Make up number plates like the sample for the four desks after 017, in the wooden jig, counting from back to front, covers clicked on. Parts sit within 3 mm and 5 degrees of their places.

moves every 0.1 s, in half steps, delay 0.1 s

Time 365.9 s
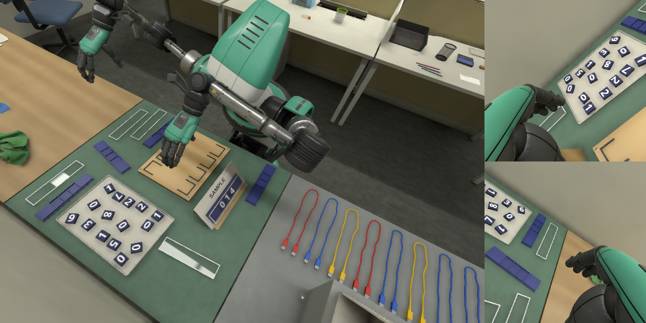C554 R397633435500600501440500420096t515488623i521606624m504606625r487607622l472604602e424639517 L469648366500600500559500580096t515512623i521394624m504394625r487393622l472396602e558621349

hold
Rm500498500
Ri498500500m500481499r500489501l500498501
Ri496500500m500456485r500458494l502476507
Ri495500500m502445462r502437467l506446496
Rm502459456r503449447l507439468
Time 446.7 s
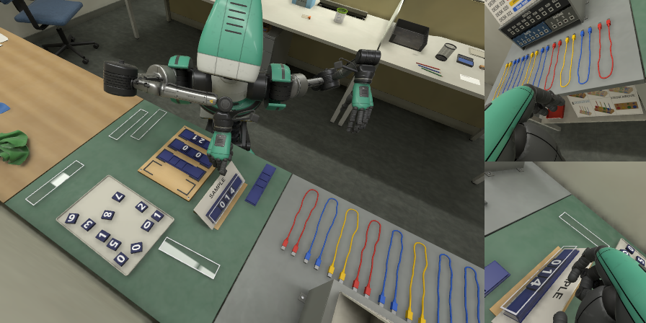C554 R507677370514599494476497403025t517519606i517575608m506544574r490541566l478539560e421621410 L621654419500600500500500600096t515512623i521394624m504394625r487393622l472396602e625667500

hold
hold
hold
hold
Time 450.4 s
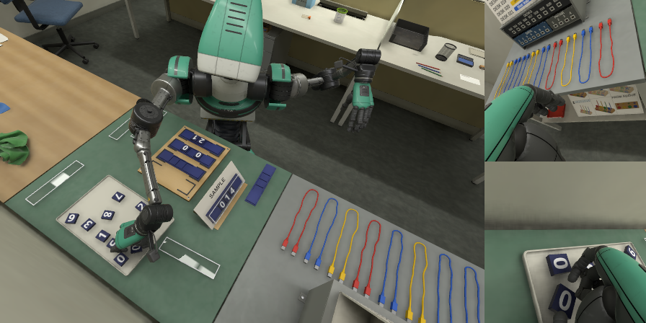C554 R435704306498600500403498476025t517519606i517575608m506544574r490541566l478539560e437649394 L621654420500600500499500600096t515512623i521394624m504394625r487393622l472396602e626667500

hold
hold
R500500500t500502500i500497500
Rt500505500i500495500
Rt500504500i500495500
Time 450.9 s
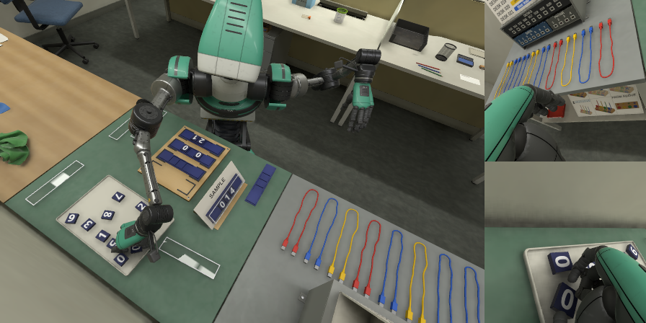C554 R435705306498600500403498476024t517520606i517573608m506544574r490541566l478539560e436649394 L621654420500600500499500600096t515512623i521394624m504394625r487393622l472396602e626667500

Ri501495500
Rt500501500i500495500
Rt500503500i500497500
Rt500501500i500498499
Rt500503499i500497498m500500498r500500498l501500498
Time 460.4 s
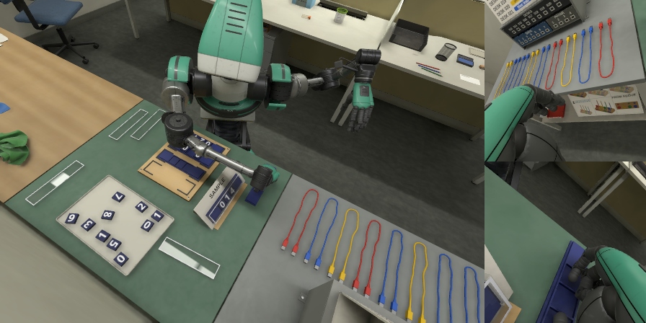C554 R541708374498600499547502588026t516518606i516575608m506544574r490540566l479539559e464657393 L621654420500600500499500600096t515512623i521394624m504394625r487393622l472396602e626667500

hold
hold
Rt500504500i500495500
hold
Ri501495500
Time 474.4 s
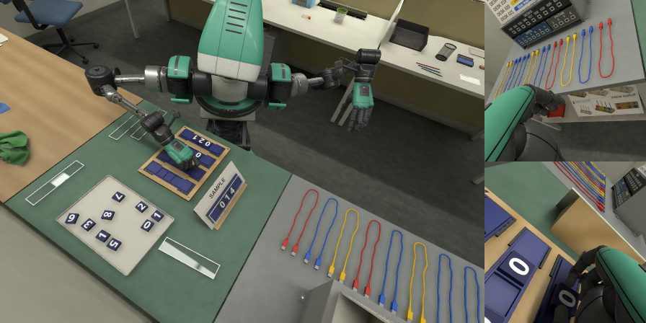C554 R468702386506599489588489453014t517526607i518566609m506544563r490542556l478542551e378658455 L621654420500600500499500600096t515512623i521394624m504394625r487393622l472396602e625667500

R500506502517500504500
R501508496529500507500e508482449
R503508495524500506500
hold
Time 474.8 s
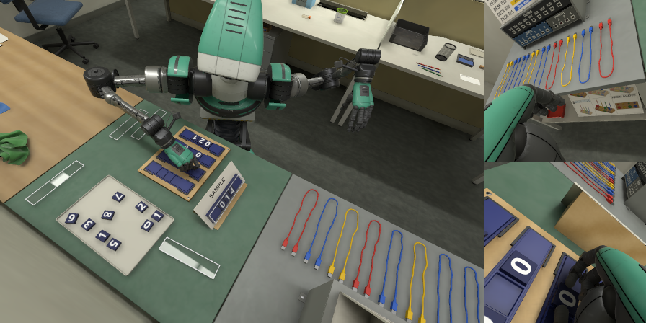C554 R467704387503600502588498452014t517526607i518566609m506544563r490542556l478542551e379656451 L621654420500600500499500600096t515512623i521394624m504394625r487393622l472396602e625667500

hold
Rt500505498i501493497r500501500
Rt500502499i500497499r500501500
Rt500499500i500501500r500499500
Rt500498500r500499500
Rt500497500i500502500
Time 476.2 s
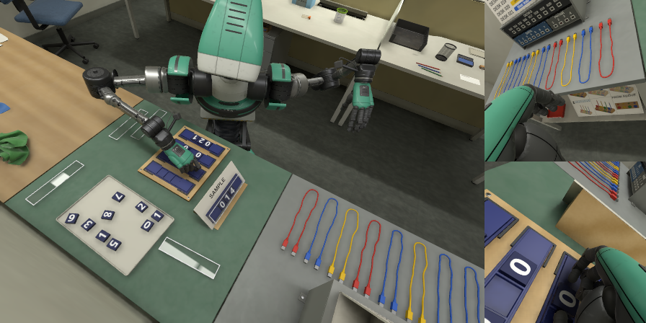C554 R468703387503600504588500452023t516520607i516574607m506543572r490540562l479540556e379655448 L621654420500600500499500600096t515512623i521394624m504394625r487393622l472396602e625667500

R483454480500512500500r500500502l500500502
R463456458500526502500r500500502l500500502
R442464432500542502500r500500502
R427472415500552502500r500500502
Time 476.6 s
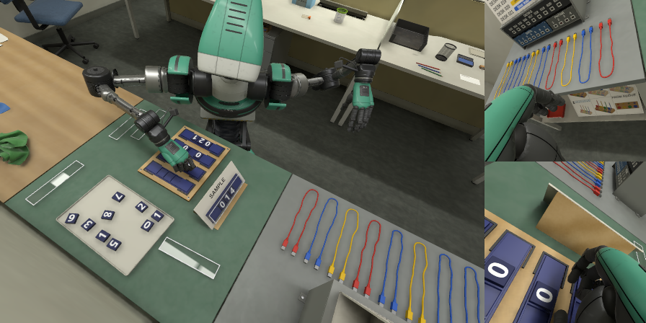C554 R463695381502600504581500442022t516521607i516573608m506544574r490540564l478540558e379654449 L621654420500600500499500600096t515512623i521394624m504394625r487393622l472396602e625667500

R422482408500556502500l501500501
R419488407501558504500
R421494404501558504500l500499501
R421498404499558504500e507484469
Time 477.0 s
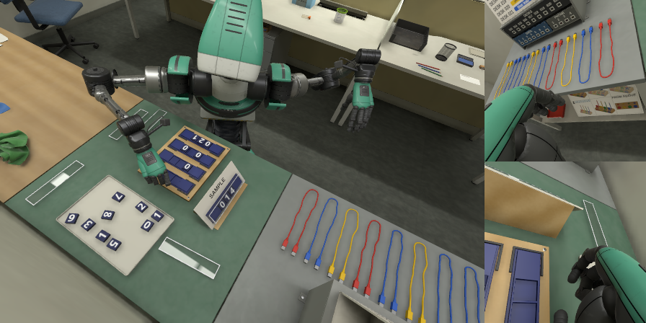C554 R447691363502600504553502415022t516521607i516573608m506544574r490540566l479540559e380653447 L621653420500600500499500600096t515512623i521394624m504394625r487393622l472396602e625667500

R421502404499558504500e513482468
R421502404497560505500e515482461
R421508404499560504500
R421512404499558504500
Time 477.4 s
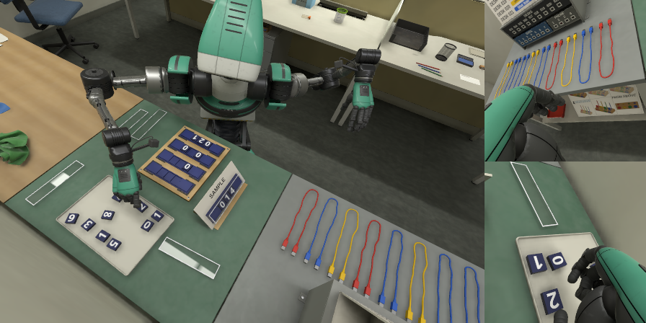C554 R431692344501600503515502401022t516521607i516573608m506544574r490540566l478539560e382650441 L621653420500600500499500600096t515512623i521394624m504394625r487393622l472396602e625666500

R421518404497558505500
R423524408497556505500
R430528416497552505500e535492444
R441530428497544505500e536492448
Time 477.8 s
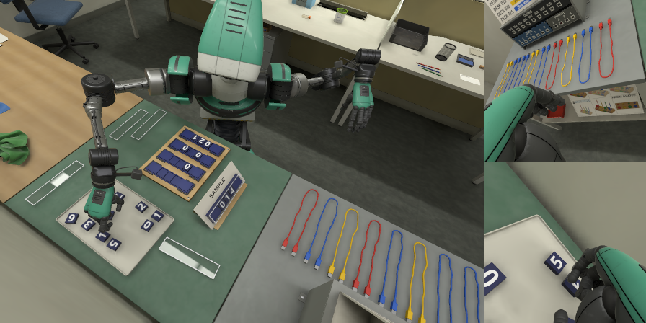C554 R415695325500600502477502403022t516521607i516573608m506544574r490540566l478539560e388649429 L621654420500600500499500600096t515512623i521394624m504394625r487393622l472396602e625667500

R458528449497532505500
R473526467499520502500
R488516484499510502500
hold
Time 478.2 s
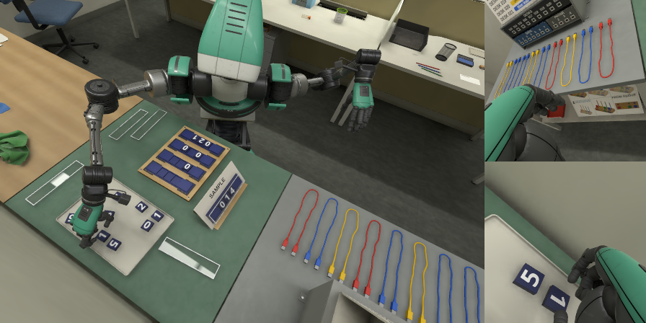C554 R407700316499600501458501409022t516521607i516573608m506544574r490540566l478539560e394648421 L621654420500600500499500600096t515512623i521394624m504394625r487393622l472396602e626667500

hold
hold
hold
hold
hold
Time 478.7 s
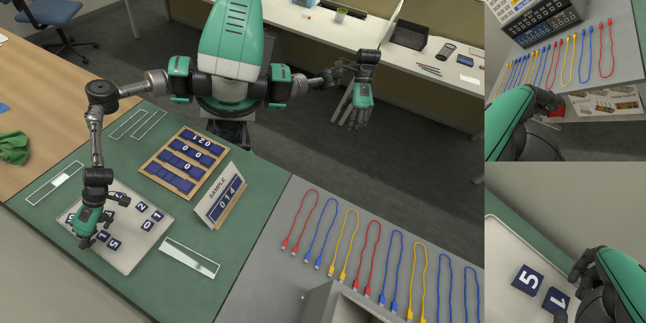C554 R407701315498600501457499410022t516521607i516573608m506544574r490540566l478539560e394648420 L621654420500600500499500600096t515512623i521394624m504394625r487393622l472396602e626667500

R502500500
hold
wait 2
R500516500
R500532500
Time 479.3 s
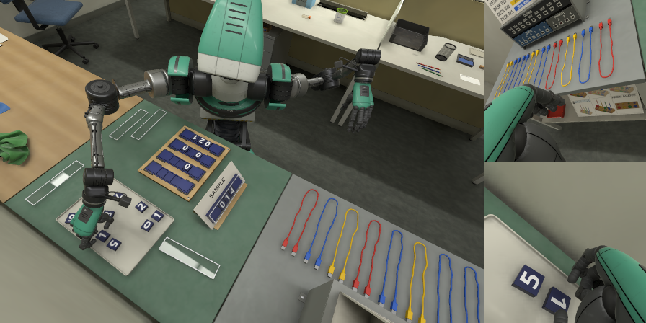C554 R407701315498600500457499410022t516521607i516573608m506544574r490540566l478539560e394648420 L621654420500600500499500600096t515512623i521394624m504394625r487393622l472396602e626667500

R500534502
R500520500
R500508500
hold
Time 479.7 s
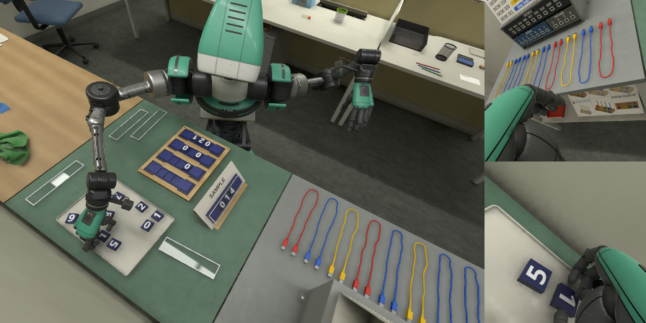C554 R407706315498600501457500410022t516521607i516573608m506544574r490540566l478539560e394650419 L621654420500600500499500600096t515512623i521394624m504394625r487393622l472396602e626667500

hold
hold
Rt501505499i501495500
hold
Rt501504500i501495500
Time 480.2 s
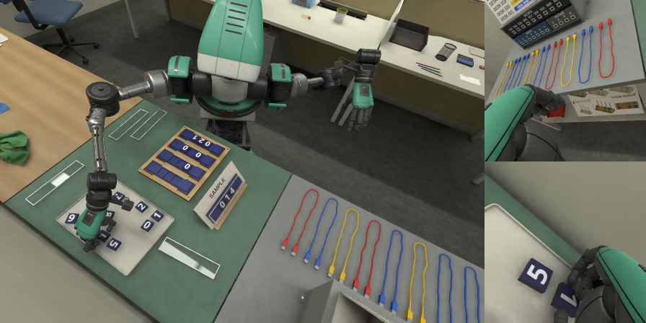C554 R407707315498600501457500410019t517523606i517571608m506544574r490540566l478539560e394650419 L621654420500600500499500600096t515512623i521394624m504394625r487393622l472396602e626667500

Ri500495500
Rt500501500i500495500
Rt499499499i500499499
Rt500502498i501497498m500500498r500500498l501501498
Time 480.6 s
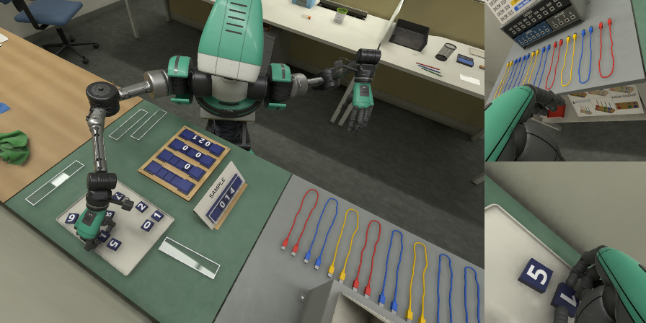C554 R407707315498600500457499410015t517525607i517566608m506544574r490540566l478539560e394650419 L621654420500600500499500600096t515512623i521394624m504394625r487393622l472396602e626667500

Rt500505498i501495497m500500497r500500497
R500488502m500500497l501501497
R500470502t501507498i501493498m500500497r500500497
R510452514500490500500m500500497r500500497l500500498
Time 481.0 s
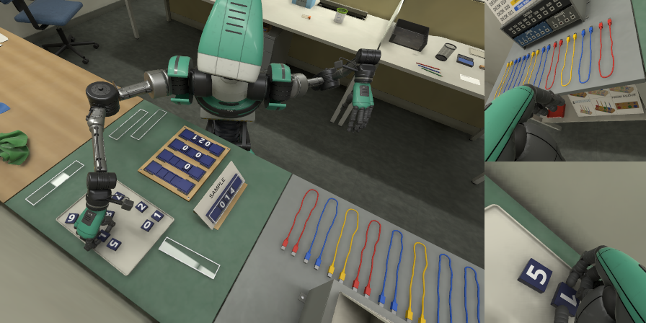C554 R407705315498600501457500410014t517526606i517567607m507544571r490540563l479540557e394650419 L621654420500600500499500600096t515512623i521394624m504394625r487393622l472396602e626667500

R525446535500474500500i501492498m500500497l500500498
R545452565501454504500m500500497r500500497l500500498
R563464589501438506500e454498573
R575476603503426505500m500500497r500500497l500501498e457504575
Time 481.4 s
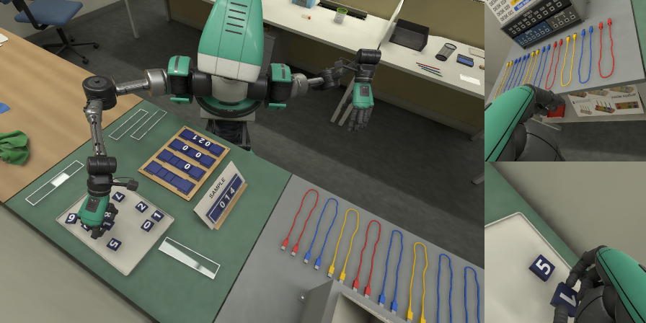C554 R414696324496600500477499403014t518526607i517566608m507544567r491540560l479540555e390649426 L621654420500600500499500600096t515512623i521394624m504394625r487393622l472396602e626667500

R578486608505422505500e464510571
R581496610507422504500t499507497m500500497r499501498l500501498
R581500610507422502500
R581508610507422502500
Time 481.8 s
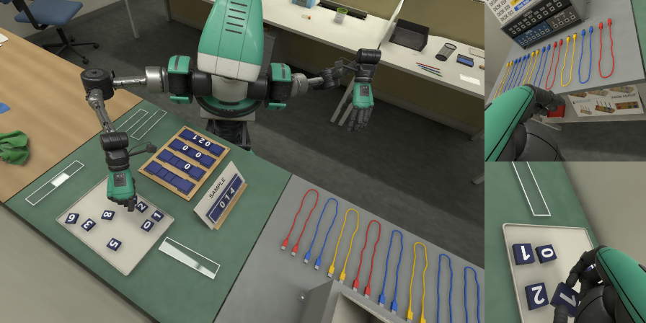C554 R429694345492600500529503404014t517526607i517566608m507544564r490541557l478541552e382650440 L621653420500600500499500600096t515512623i521394624m504394625r487393622l472396602e625666500

R580512608509422504500m500501499r500501499l500501499
R575518603509426504500
R568522592509434502500
R553524573508448500500r500502499
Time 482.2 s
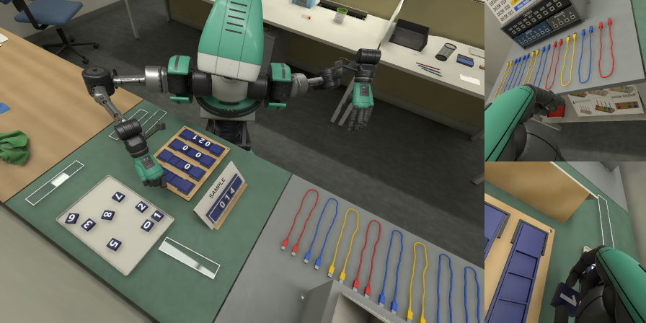C554 R444697366488599500572508431015t517526607i517566608m507545563r490542556l478542551e380653447 L621654420500600500499500600096t515512623i521394624m504394625r487393622l472396602e625666501

R537522550508462500500
R522518530506478500500
hold
R503502503
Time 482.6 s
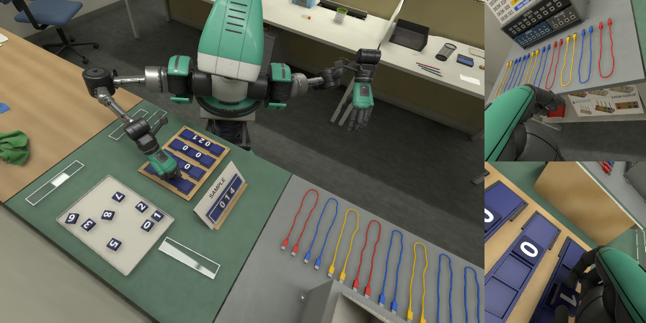C554 R451701375487599501586512450015t517526607i517566608m507545563r490543556l478542551e380654447 L621654420500600500499500600096t515512623i521394624m504394625r487393622l472396602e625666500

hold
hold
R500504500497498503500
R500506500493498504500
R500510502493498504500
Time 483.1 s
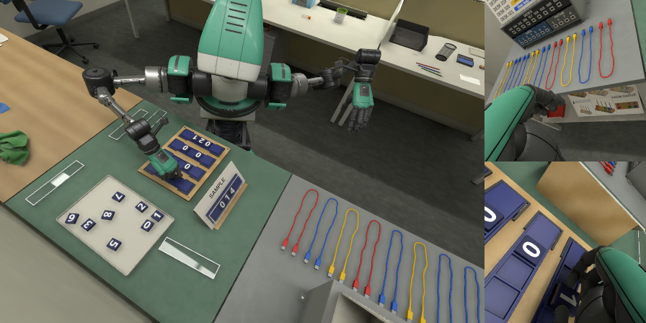C554 R451701375486599500586512451015t517526607i517566608m507545563r490543556l478542551e380654447 L621654420500600500499500600096t515512623i521394624m504394625r487393622l472396602e625666500

R500508502
R504506501500500500500
R506504500501500496500
R502506501502500483500
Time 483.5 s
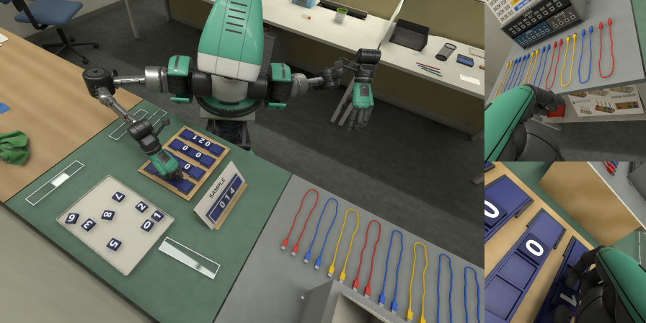C554 R452703375486599498586512451015t517526607i517566608m507545563r490543556l478542551e379655448 L621653420500600500499500600096t515512623i521394624m504394625r487393622l472396602e625666500

R496508501503500472500
R496506501503500479500
hold
R500500500
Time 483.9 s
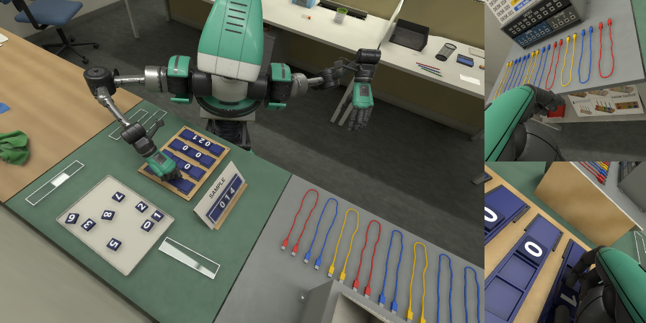C554 R452704375499600500587501451015t516526607i517566608m507545563r490543556l478542551e379656451 L621653420500600500499500600096t515512623i521394624m504394625r487393622l472396602e625666500

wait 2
Rt501503499i501496498
Rt499500500i500499500
Rt500499500i500501500
Rt500498500i500502500
Rt500497500i500503500
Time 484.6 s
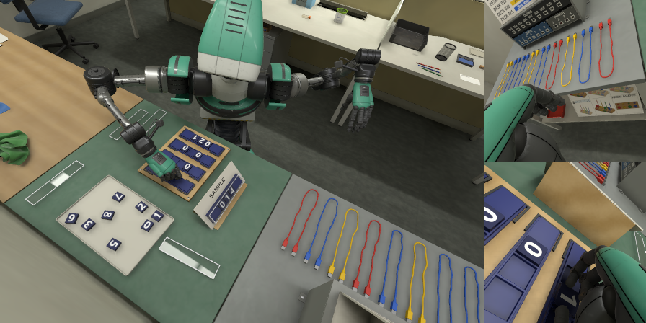C554 R452704375499600500587501451015t516526607i517567609m507545563r490543556l478542551e379656451 L621654420500600500499500600096t515512623i521394624m504394625r487393622l472396602e625666501

Rt500496500i500503500
Rt499494500i499507500m500499504r500498504l501498502
Rt500496500i499505499m500498507l500499503
Rm500499509r500498507l501498505
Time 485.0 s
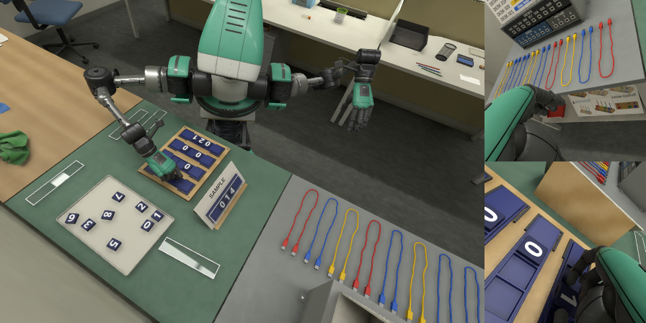C554 R452704375499600500587501451022t516521607i517571609m507544564r490543556l478542552e379657451 L621654420500600500499500600096t515512623i521394624m504394625r487393622l472396602e625667500

Rr500500504l500499503
R500488500m500501504r500500504
R500468500m500500502r500500502l500500502
R489456482r500500502
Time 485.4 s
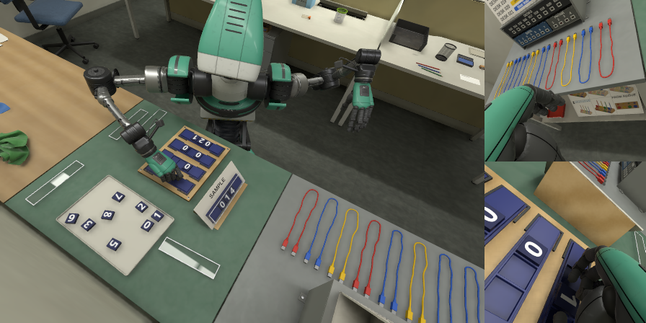C554 R452703375499600500587501451025t516519607i516574608m507543572r490541563l478540556e379656451 L621654420500600500499500600096t515512623i521394624m504394625r487393622l472396602e625667500

R472458453500504500500m500500501r500500502
R452474421500506500500l500500502e509480461
R437492396500508500500r500499501
R433506389500508500500r500499501
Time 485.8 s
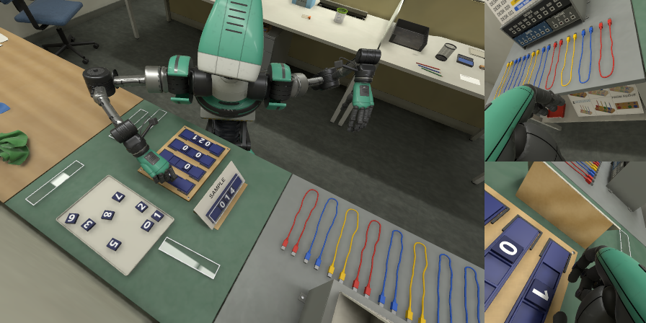C554 R447696367499600500586501449025t517519607i516574608m507543574r490541565l478540558e380654447 L621653420500600500499500600096t515512623i521394624m504394625r487393622l472396602e625666501

R440520400500508500500l501499501
R454526421500506500500
R468526444498504500500
R482518467
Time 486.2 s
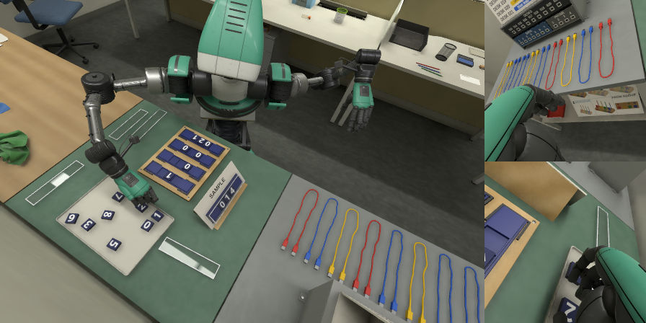C554 R435699347499600501584501445025t516519607i516574608m507544574r490540566l479539560e384652436 L621654420500600500499500600096t515512623i521394624m504394625r487393622l472396602e625666501

R491508488498502500500
R498502499
hold
hold
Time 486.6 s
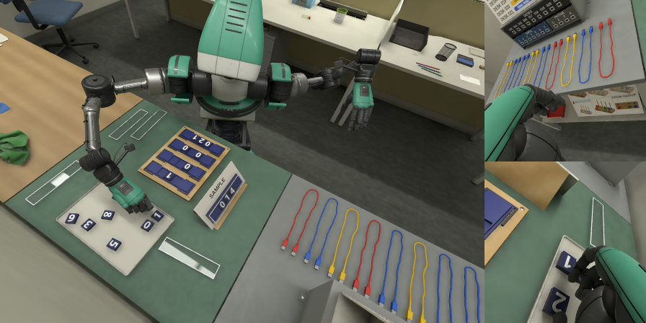C554 R432701343499600500583501444025t516519607i516574608m507544574r490540566l479539560e385653434 L621653420500600500499500600096t515512623i521394624m504394625r487393622l472396602e625666501

R500516500e500494500
R500532500
R500534500
R500522500
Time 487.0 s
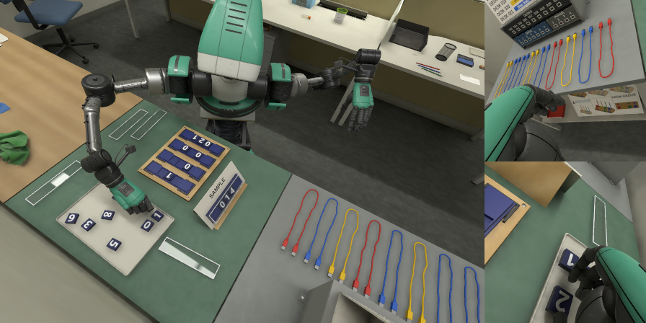C554 R432704343499600500583501444025t516519607i516574608m507544574r490540566l479539560e385652434 L621654420500600500499500600096t515512623i521394624m504394625r487393622l472396602e625667500

hold
R500502502
hold
hold
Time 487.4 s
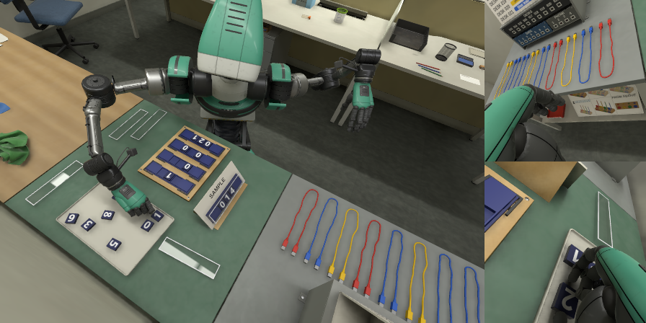C554 R432707343499600500583501444025t516519607i516574608m507544574r490540566l479539560e385653433 L621653420500600500499500600096t515512623i521394624m504394625r487393622l472396602e625667500

hold
Rt500505500i500495500
hold
Ri500495500
Ri500495500
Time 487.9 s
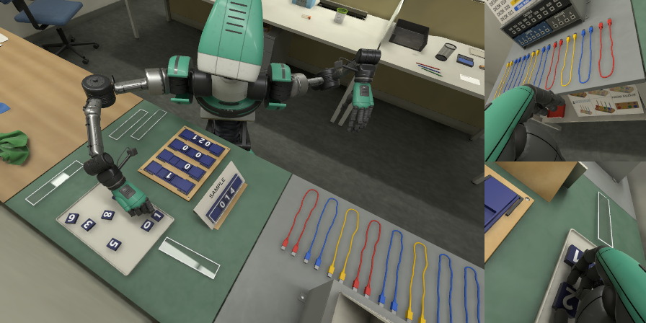C554 R432707343499600500583501444019t517523607i517570608m507544574r490540566l479539560e385653434 L621654420500600500499500600096t515512623i521394624m504394625r487393622l472396602e625667500

Rt500499500i500499500
Rt500499499i500497499r500500499l500500499
Rt500503498i501495498m500500497r500500497l500500498
Rt500506498i501493497l501500497
R500490500i501495498m500500497r500500497
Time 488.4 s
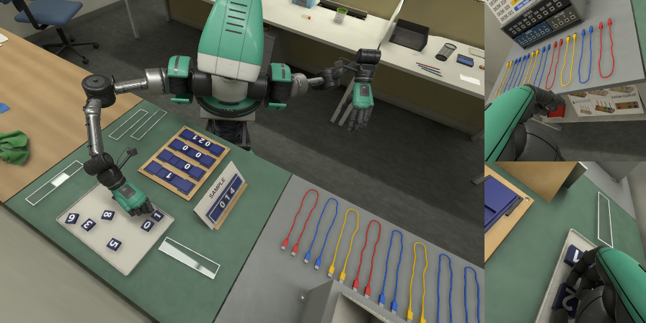C554 R432707343499600500583501444018t516522606i517567607m507544573r490540565l479539559e385653434 L621654420500600500499500600096t515512623i521394624m504394625r487393622l472396602e625667500

R500472500t501507498i501492497m500500497r500500497l501501497
R505456511498492500500m500500497r500500497
R516446533498478500500m500500497r500500497l500500498
R531450558498458500500m500500497r500500497l500500498
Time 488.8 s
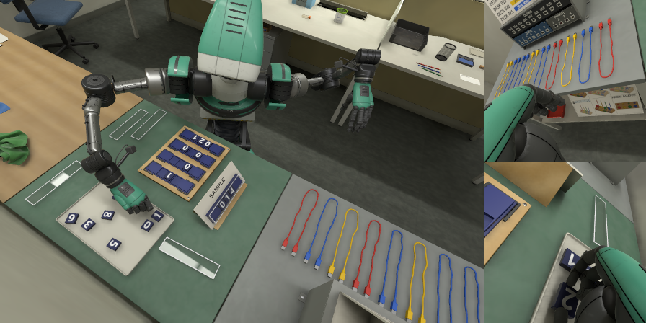C554 R433703344499600499584501445017t517523607i517568608m507544569r490540561l479540555e385653434 L621654420500600500499500600096t515512623i521394624m504394625r487393622l472396602e625667500

R544462578497442503500
R551476590497430503500m500500497r500501497l500501498
R555486598497426503500
R555492598497426503500e496494509
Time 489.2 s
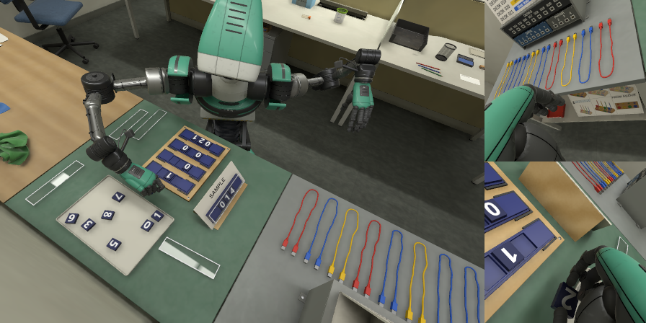C554 R440695357498600496598501478017t518524607i517568608m507544566r491540558l479540553e383652437 L621654420500600500499500600096t515512623i521394624m504394625r487393622l472396602e625667500

R555496598497428503500m500501498r499501499l500501499
R557500597497428505500
R557506597497426505500
R555510598500426506500t499507497r500502499l500501499
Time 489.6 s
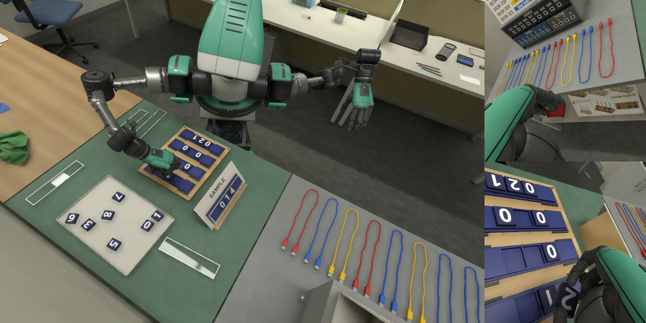C554 R451694376498600492596504527018t518524607i517568608m507545563r490541557l478541552e383652438 L621653420500600500499500600096t515512623i521394624m504394625r487393622l472396602e625666501

R555514598500426506500
R552518592498430507500e515490469
R548522585497438505500e519486468
R539524567499450504500
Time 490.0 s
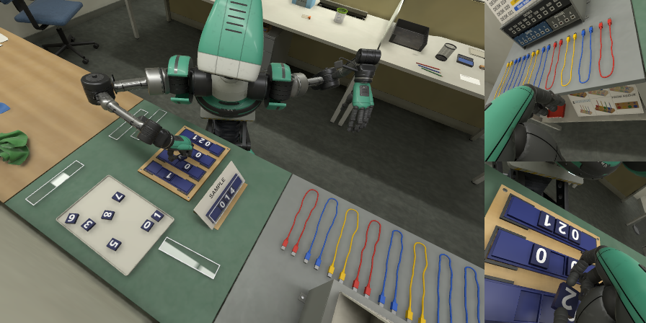C554 R462696395498599489571509570018t517524607i517568608m507545563r490543556l478542551e385651434 L621654420500600500499500600096t515512623i521394624m504394625r487393622l472396602e625666501

R528522547501464504500
R515516527500480502500
R505508513
hold
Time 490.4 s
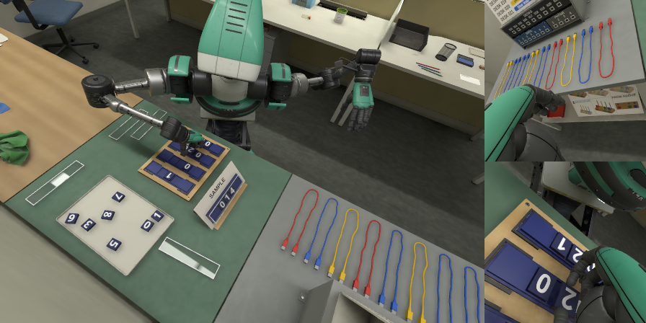C554 R468700405498599488550512586018t517524607i517568608m507545563r490543556l478542551e388650429 L621654420500600500499500600096t515512623i521394624m504394625r487393622l472396602e625666501

R500500500502500500500
R500498500
hold
hold
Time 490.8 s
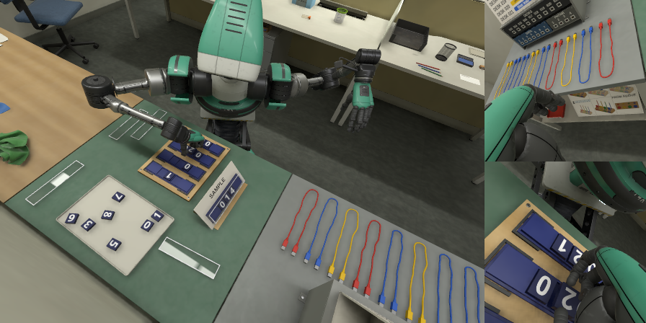C554 R468701406498599488549511586018t517524607i517568608m507545563r490543556l478542551e388650429 L621654420500600500499500600096t515512623i521394624m504394625r487393622l472396602e625666501

hold
R500504502495500497500
R502508501493498496500
R500510502
R500508500
